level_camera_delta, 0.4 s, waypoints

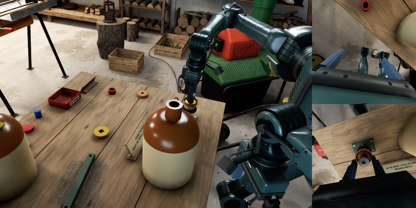R 160 519 791, 0 100 1, -36 1 -93, 42. L 219 465 315, 0 100 0, -10 0 99, 110. Base. Camera 665, 3 58 81, 100 -4 0

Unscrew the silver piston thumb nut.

R500499500500500500473 B500500500
